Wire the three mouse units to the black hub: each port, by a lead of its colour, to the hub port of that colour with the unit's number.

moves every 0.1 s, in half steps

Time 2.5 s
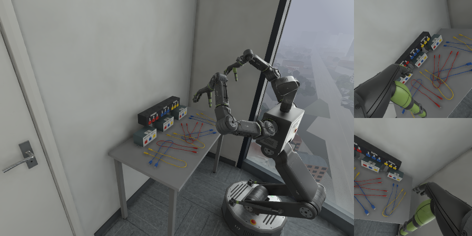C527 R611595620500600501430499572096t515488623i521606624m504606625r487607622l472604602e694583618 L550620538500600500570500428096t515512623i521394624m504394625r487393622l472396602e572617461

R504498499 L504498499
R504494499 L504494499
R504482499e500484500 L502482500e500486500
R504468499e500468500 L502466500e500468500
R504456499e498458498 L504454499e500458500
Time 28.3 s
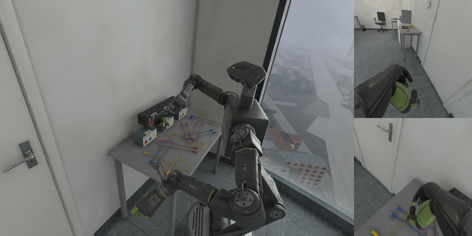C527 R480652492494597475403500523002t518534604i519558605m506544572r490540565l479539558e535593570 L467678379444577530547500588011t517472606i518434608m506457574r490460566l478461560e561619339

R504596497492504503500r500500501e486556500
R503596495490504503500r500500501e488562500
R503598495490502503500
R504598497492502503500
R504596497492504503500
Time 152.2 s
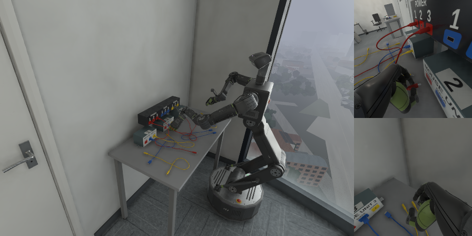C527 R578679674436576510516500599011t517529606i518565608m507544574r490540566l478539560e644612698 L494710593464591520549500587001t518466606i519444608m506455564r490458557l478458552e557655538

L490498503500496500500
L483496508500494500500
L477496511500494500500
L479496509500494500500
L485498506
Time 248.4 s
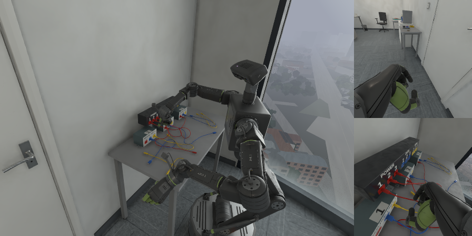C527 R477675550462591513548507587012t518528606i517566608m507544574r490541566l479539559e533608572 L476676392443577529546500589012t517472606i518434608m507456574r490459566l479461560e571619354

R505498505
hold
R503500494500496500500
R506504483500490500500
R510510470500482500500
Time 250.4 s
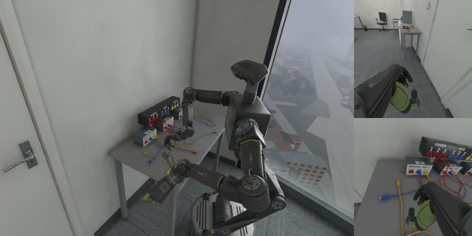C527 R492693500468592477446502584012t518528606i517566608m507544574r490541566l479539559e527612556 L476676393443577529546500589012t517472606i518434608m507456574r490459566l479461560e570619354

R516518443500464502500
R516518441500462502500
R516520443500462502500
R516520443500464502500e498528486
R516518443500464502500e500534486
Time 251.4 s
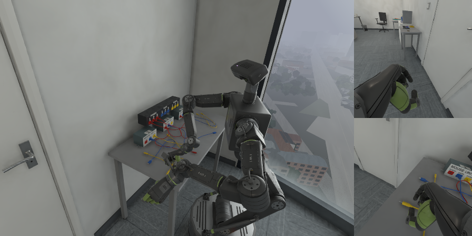C527 R501706471485592463407500538012t518528606i517566608m507544574r490541566l479539559e526622544 L476676393443577529546500589012t517472606i518434608m507456574r490459566l479461560e570619354

R504512499498498500500
hold
hold
hold
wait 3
R495504497i500498500
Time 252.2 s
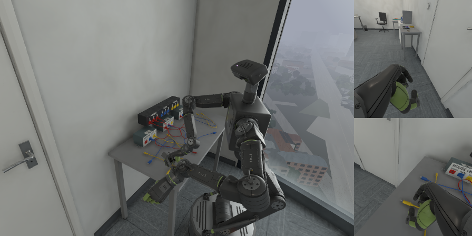C527 R501707471485591462407500538012t518528606i517566608m507544574r490541566l479539559e527623544 L476675393443577529546500589012t517472606i518434608m507456574r490459566l479461560e570619354

R487512494500498502500t500505498i501494497m500500498r500500498l500500499e503524495
R480524489t500502499i500497499m499500500r500499500l500499500e508542497
R476532485t500507498i501493498m500500498r500500498l500500498e511554494
R483534490t500500501i500500501m500500501r500500501l500500501e512550496
R494530497t500498502i500502502e510538497
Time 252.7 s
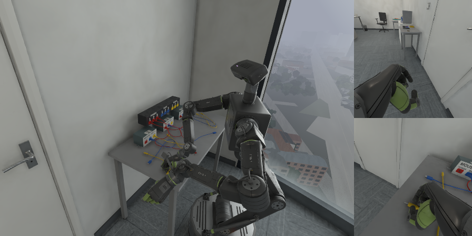C527 R495715468485591463407499537004t518533605i518561606m506544573r490540565l478539559e529633543 L476676393443577529546500589012t517472606i518434608m507456574r490459566l479461560e570619354

R500520500i499504502e508526499
R502510502e508522501
R503506504e504512501
Ri500501500e502508500
hold
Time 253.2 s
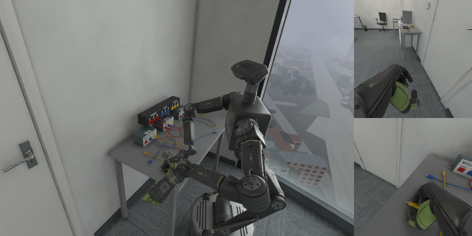C527 R495716467484591462407499537008t518531606i518563607m506544574r490541566l478539560e530637544 L476676393443577529546500589012t517472606i518434608m507456574r490459566l479461560e570619354

Rt499498501
Rt499504501i500496501
R502504502
R502502502
Ri500495500
Rt500502500i501495500
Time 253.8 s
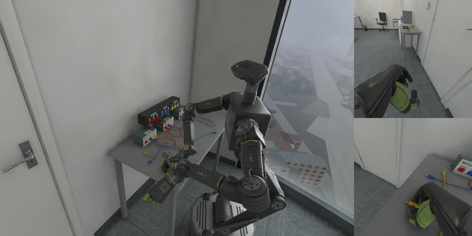C527 R495716467484591462407499537002t518534606i518558608m506544574r490541566l478539560e530637544 L476676393443577529546500589012t517472606i518434608m507456574r490459566l479461560e570619354

Ri501495500
R505502503t500499499i500499499
R505498503t500503498i501497498m500500498r500500498l501500498
R505488503t500506496i501494496m500500497r500500497
R503468510498502502500t500506497i501495497m500500497l501500497
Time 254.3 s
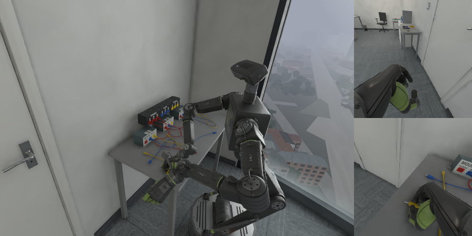C527 R496715468484591462407499537000t518535605i519556607m506544572r490541564l479539558e530637544 L476676393443577529546500589012t517472606i518434608m507456574r490459566l479461560e570619354

R503446522492506503500t500504499i500496499m500500497r500500497l501500497
R507426537487512506500t500503500i500497500m500500497r500500497
R507414552485516508500i500497499m500500497l500500498
R510416561485520508500t500504499m500500497r499500497l500500498
R512426571487524506500t501505498i501496497m500500497l500500498
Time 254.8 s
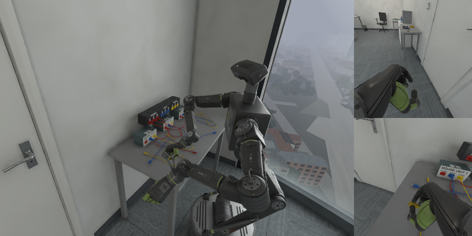C527 R496694480473585454413499550000t518535606i519556608m507544567r490540560l479539554e530628558 L476675393443577529546500589012t517472606i518434608m507456574r490459566l479461560e570619354

R515450583490528503500t501505497i501495497m500500497r500501497l500501498
R519472592494534499500t501506497i501494497m500500497l500501498
R522490598497536496500t500507496i501493496r500501498
R522500600497536494500m500501498r499501498l500501498
R520504600497536494500t501508496
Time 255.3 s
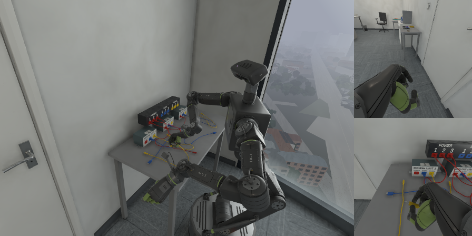C527 R500689506461583461434504575000t518536606i519556607m507544563r490541557l478541552e536626576 L476676393443577529546500589012t517472606i518434608m507456574r490459566l479461560e571619354

R520504598499536494500t501507497r500501499l500501499
R522502598497536494500t500506497i501494497r500502499
R522502598497536494500t500503499i501496499
R520504600497536494500r500501500
R520502600497536494500m500500501r500500501l500500501e545488548
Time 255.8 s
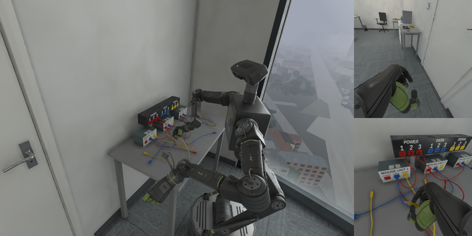C527 R504691534455585473463509592000t518535606i519556608m507545563r490543556l478542551e547626592 L476675393443577529546500589012t517472606i518434608m507456574r490459566l479461560e571619354

R520502598495536495500
R520502598495536497500
R520502598495536497500
R520502598495536497500
R520502598495536497500
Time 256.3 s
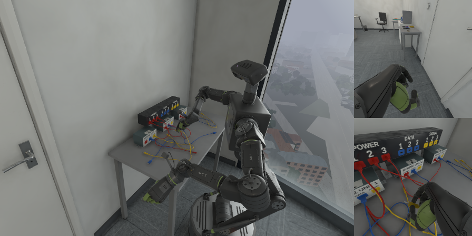C527 R507691562451586486497515599000t518535606i519556608m507545564r490543557l478542552e562623605 L476675393443577529546500589012t517472606i518434608m507456574r490459566l479461560e571619354

R520502600495536497500
R520502598496536499500
R520502598494536499500e552484523
R520502598494536499500e549480521
R520502598496536499500
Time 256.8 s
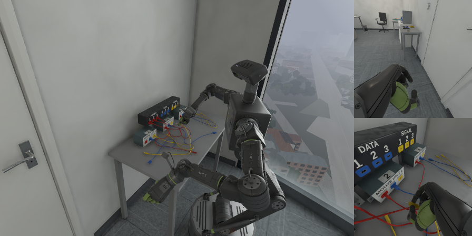C527 R511693589450586498530520593000t518535606i519556608m507545564r490543557l478542552e577620613 L476675393443577529546500589012t517472606i518434608m507456574r490459566l479461560e570619354

R515510595496532499500
R506522590494528499500
R495538577495518497500
R484548563497508496500t501504498i500496497l501500500
R481554549497502496500t501505498i501495497
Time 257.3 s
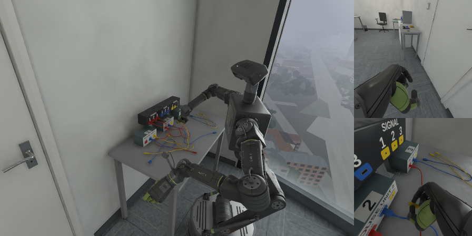C527 R509702611452588503547523585000t518535606i519556608m507545564r490543557l478542552e582621615 L476675393443577529546500589012t517472606i518434608m507456574r490459566l479461560e571619354

R481550539497500496500t501506497i501494496m500500499
R487536526t501507497r500500499l500500499
R492522515t501508496i501493496
R497508506500500500500t501507497i501494497
Rt500504498i501496498
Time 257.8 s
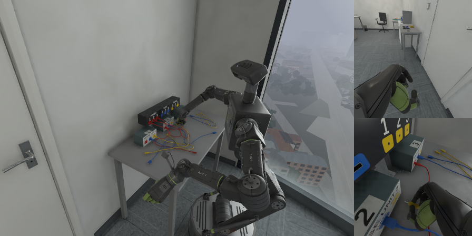C527 R506710616454589502548523585000t519535606i519556608m507545563r490543556l478542551e578624613 L476675393443577529546500589012t517472606i518434608m507456574r490459566l479461560e571619354

hold
Rm500500501r500500501l501500501
hold
hold
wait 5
R496498501
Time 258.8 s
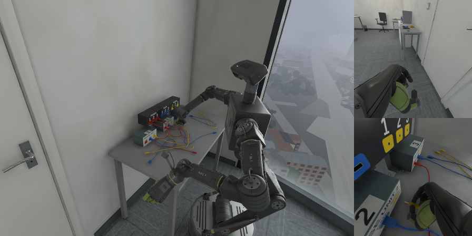C527 R506710616454589502548523585000t518535606i519556608m507545564r490543557l479542552e578624613 L476675393443577529546500589012t517472606i518434608m507456574r490459566l479461560e570619354

R490498503500502500500
R483498508
R479498511500504500500
R481498511
R487498508
